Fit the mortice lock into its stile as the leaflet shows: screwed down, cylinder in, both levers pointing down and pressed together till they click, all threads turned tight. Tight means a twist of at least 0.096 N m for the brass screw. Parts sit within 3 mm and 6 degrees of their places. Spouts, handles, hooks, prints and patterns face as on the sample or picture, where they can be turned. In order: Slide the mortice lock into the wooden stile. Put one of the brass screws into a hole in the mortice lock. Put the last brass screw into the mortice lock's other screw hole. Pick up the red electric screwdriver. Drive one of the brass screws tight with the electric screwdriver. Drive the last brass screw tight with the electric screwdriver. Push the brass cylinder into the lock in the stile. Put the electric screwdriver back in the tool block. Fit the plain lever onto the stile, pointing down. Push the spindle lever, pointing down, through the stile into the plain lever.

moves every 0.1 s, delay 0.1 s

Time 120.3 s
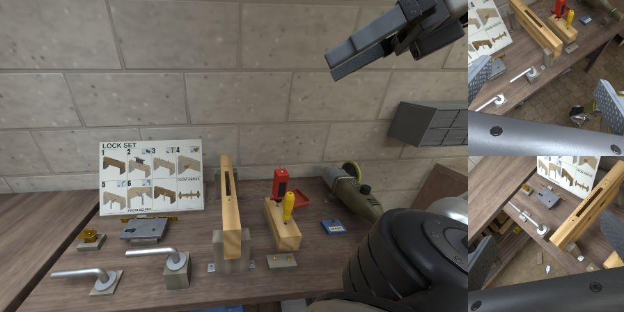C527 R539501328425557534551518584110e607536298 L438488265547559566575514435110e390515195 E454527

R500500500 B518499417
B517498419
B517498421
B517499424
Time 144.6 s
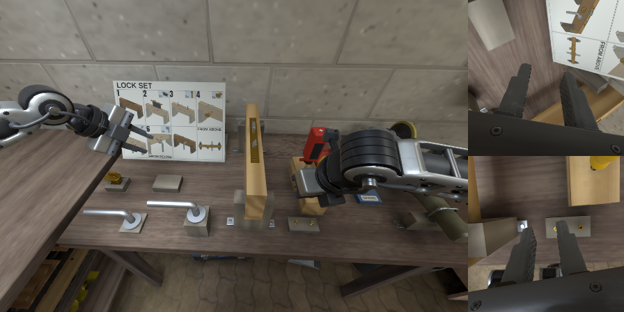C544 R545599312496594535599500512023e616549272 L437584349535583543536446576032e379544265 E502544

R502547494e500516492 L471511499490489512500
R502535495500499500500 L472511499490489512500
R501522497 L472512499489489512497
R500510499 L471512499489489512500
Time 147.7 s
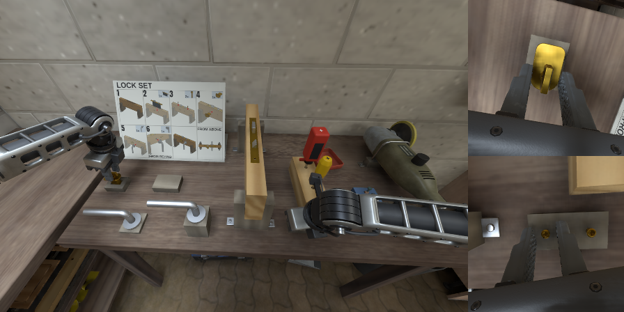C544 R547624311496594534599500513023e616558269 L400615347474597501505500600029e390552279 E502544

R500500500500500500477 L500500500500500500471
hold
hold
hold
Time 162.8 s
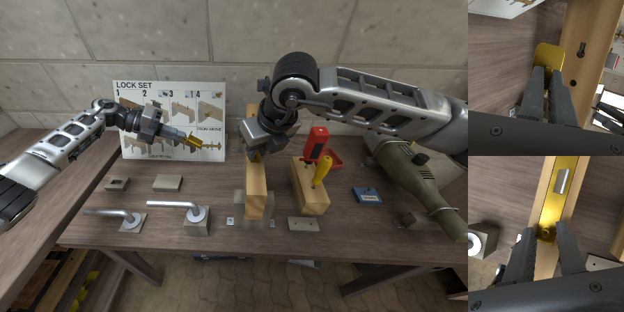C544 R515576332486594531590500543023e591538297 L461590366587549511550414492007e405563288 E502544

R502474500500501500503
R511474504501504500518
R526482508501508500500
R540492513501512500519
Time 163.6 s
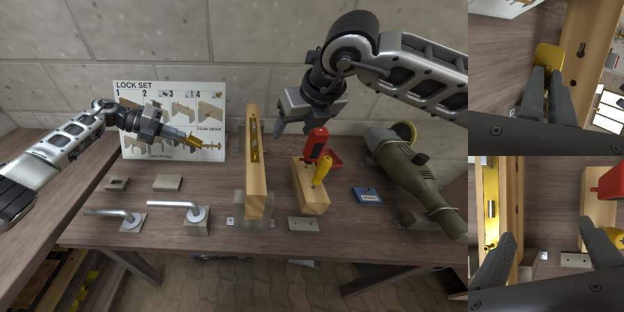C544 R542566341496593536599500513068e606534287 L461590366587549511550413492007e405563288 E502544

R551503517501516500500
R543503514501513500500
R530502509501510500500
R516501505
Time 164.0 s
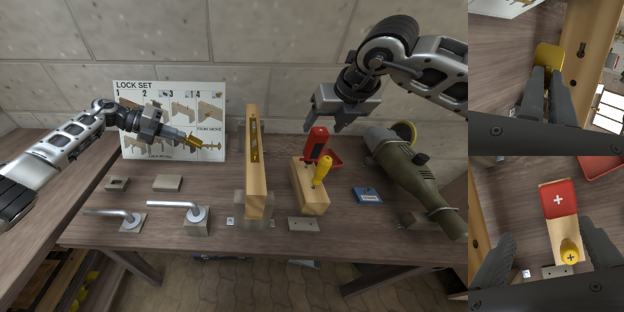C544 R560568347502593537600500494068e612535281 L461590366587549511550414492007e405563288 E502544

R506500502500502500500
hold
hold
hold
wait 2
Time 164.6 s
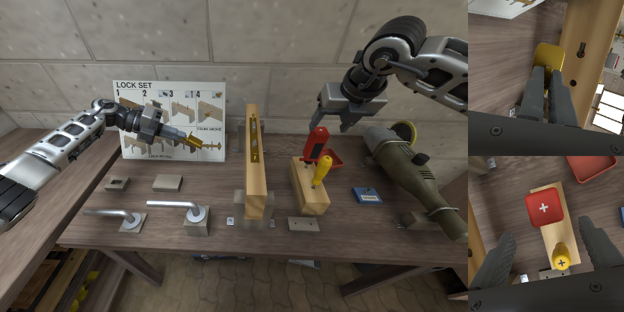C544 R562568347503593537600500492068e613535280 L461590366587549511550414492007e405563288 E502544

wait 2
R500504502
R500509504e500500500
R501518508
R502524512501499500500
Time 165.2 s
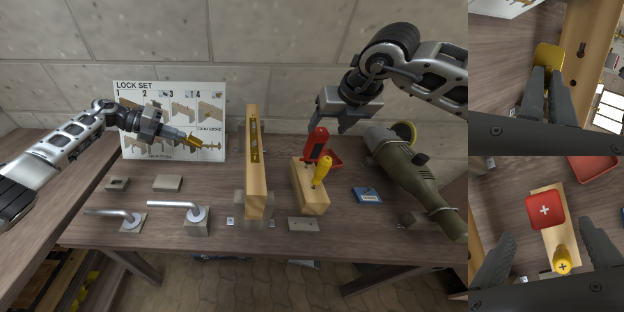C544 R562572349503593537600500492068e613535281 L461590366587549511550414492007e405563288 E502544

R502529513
R502529512500499500500
R501526511
R500522509
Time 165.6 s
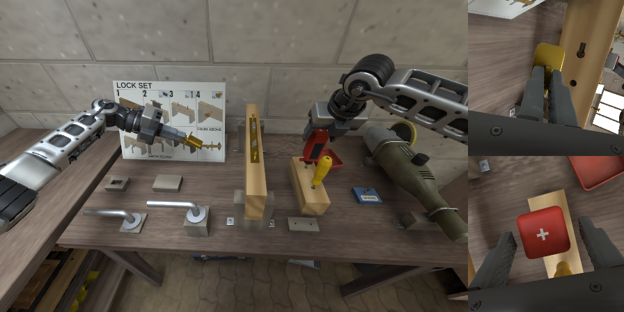C544 R563584354502593537600500493068e611540282 L461590366587549511550414492007e405563288 E502544

R500516506
R501510504
R500504502
R500501501
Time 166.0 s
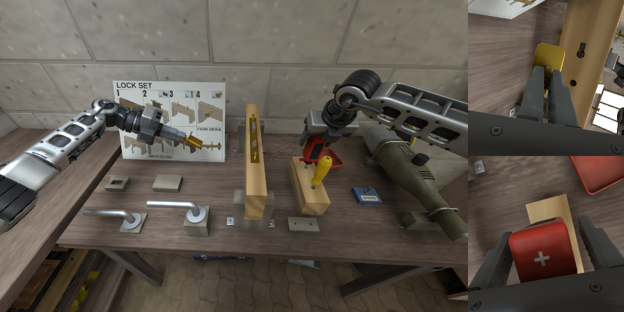C544 R563589356502593537600500493068e610542282 L461590366587549511550414492007e405563288 E502544

hold
R500500500500500500460
R500500500500500500460
R500500500500500500460
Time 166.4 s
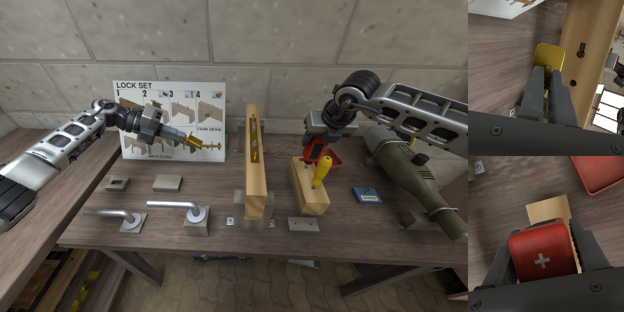C544 R563589356502593537600500493042e610542282 L461590366587549511550414492007e405563288 E502544

R500500500500500500490
R500500500500500500490
R500500500500500500490
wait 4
R500493500
R500485500
R500471500
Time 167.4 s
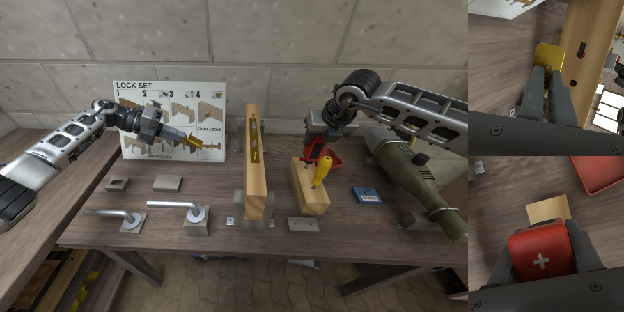C544 R563586356502593537600500493042e610541282 L461590366587549511550414492007e405563288 E502544

R499460499
R499453499
R499452500
R495453503500498500500
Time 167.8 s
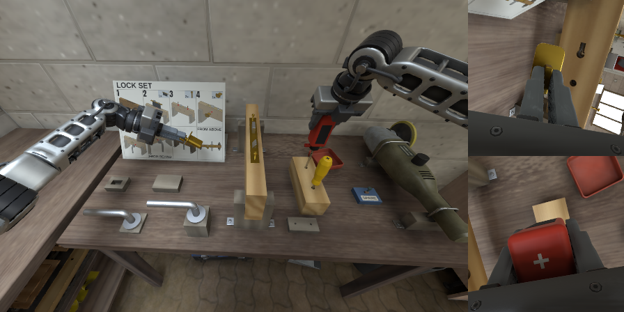C544 R563571356502593537600500493042e610536284 L461590366587549511550414492007e405563288 E502544

R488455506500496500500
R479457510500493500500
R472459514501491500500
R467460516501490500500
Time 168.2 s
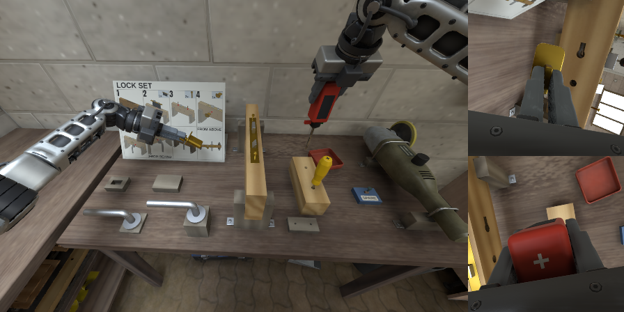C544 R555550360499593537600500503042e601526291 L461590366587549511550414492007e405563288 E502544

R465461516500489500500
R464461516500489500500
R464463517501489500500
R462469519501489500500
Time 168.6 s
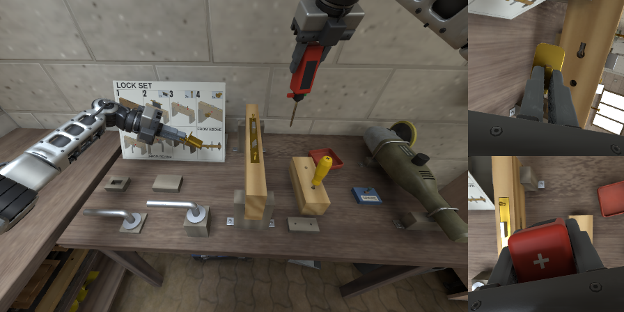C544 R539534368493593536598500519042e585516299 L461590366587549511550414492007e405563288 E502544

R460478521501489500500
R458489523501489500500
R460498522501490500500
R469506516500493500500
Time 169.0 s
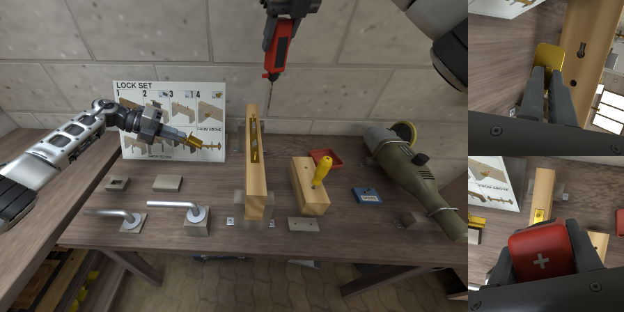C544 R522528377487593535594500535042e563509302 L461590366587549511550414492007e405563288 E502544

R480510509
R490510504501499500500
R496508501
R499503500
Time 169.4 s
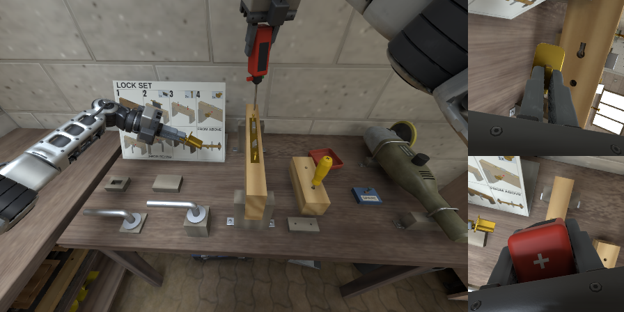C544 R516532379486593535592500538042e557510302 L461590366587549511550414492007e405563288 E502544

hold
hold
R499500499
R499501499
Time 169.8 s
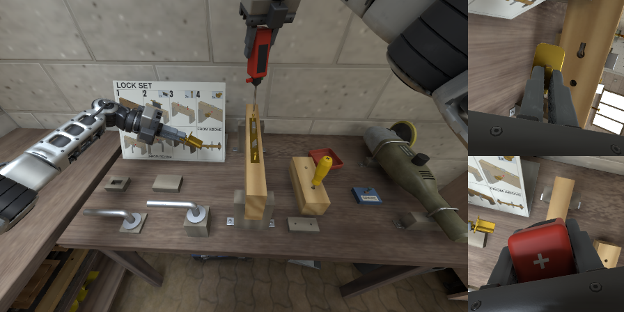C544 R516533379486593535593500538042e557510303 L461590366587549511550414492007e405563288 E502544

R500503499
R500504499
R500504499
R500503499
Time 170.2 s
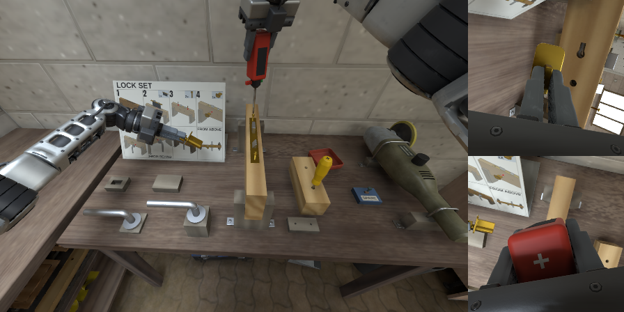C544 R515535379486593535592500538042e558512303 L461590366587549511550414492007e405563288 E502544

R500502499
R500502499
hold
hold
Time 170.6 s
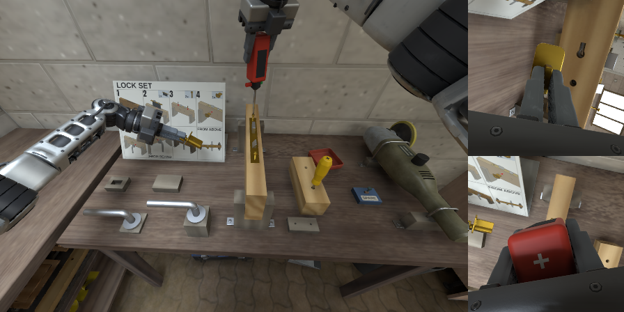C544 R516535379486593535593500538042e559512303 L461590366587549511550414492007e405563288 E502544

R500502500
R500504501
R499505501
R499507501
hold
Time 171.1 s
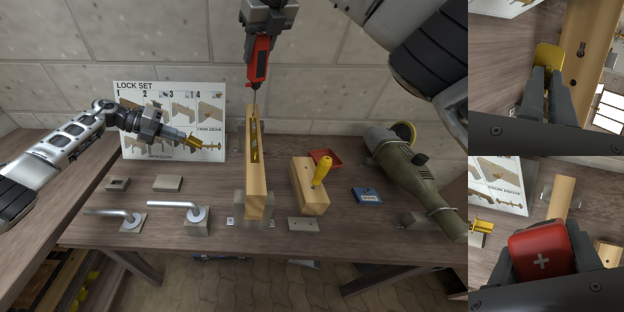C544 R516536379486593535593499538042e559512303 L461590366587549511550414492007e405563288 E502544

R500507502
R500507502
hold
hold
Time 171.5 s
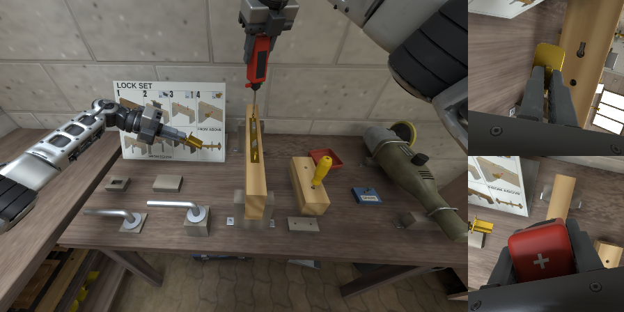C544 R516536379486593535592500538042e559513304 L461590366587549511550414492007e405563288 E502544

R499507502
R500507501
R500507501
R500507502
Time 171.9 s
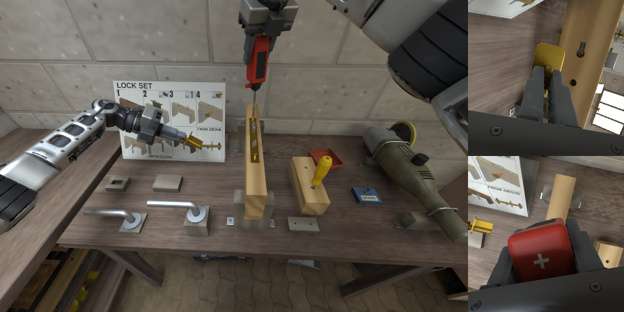C544 R515536379486593535592499538042e559513304 L461590366587549511550414492007e405563288 E502544

R499507502
hold
hold
R500507501
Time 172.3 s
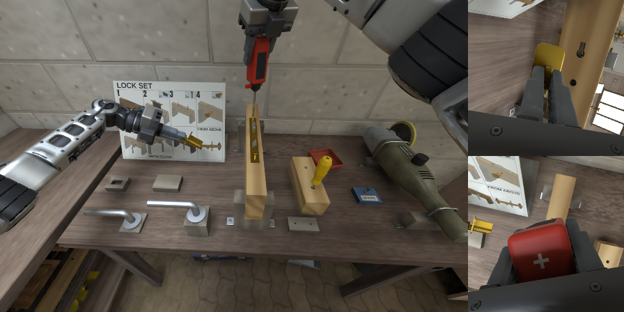C544 R516537379486593535592499538042e559513304 L461590366587549511550414492007e405563288 E502544

hold
hold
R499507502
hold
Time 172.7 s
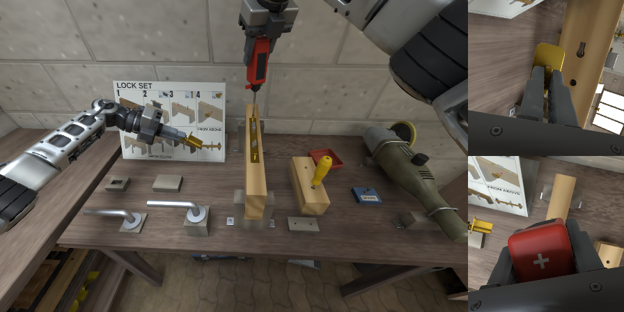C544 R516537379486592535592500538042e560513304 L461590366587549511550414492007e405563288 E502544

hold
hold
hold
R499506501
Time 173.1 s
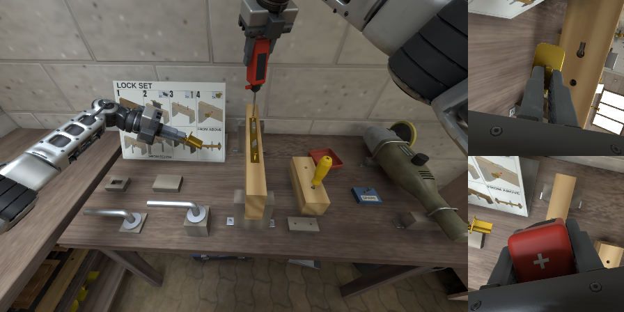C544 R516537379486593535592500538042e559513304 L461590366587549511550414492007e405563288 E502544

hold
R500506501
hold
R500506502
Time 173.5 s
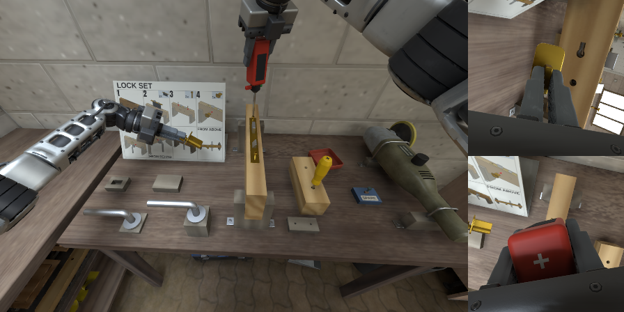C544 R516537379486593535592500538042e560514304 L461590366587549511550414492007e405563288 E502544

R499506502
hold
R499506501
hold
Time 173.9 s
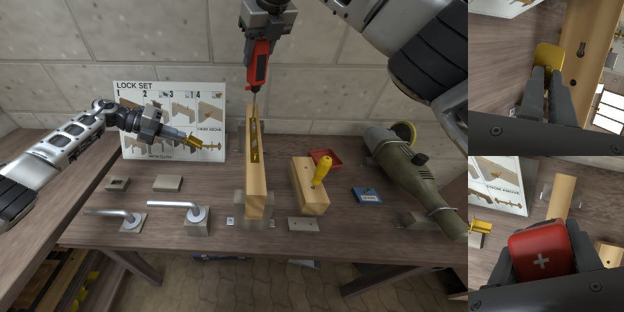C544 R516538379486593535592500538042e560514304 L461590366587549511550414492007e405563288 E502544

hold
R500506502
hold
R499506501
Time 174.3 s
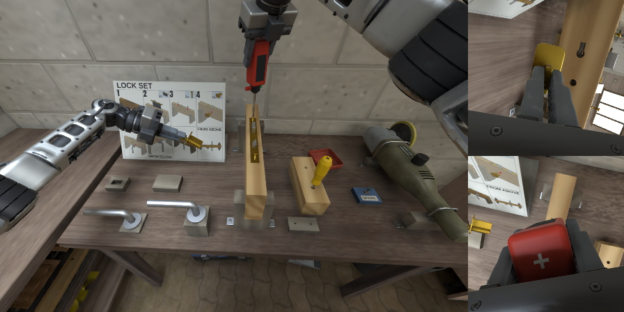C544 R516538379486593535592500538042e560514304 L461590366587549511550414492007e405563288 E502544

R499506501
hold
hold
R500506502
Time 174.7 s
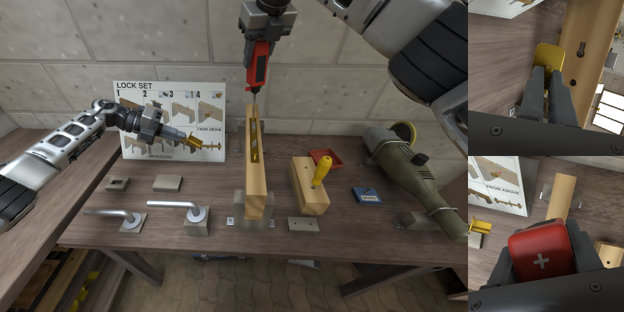C544 R515538379486593535592499538042e560514304 L461590366587549511550414492007e405563288 E502544

hold
hold
R499506501
hold
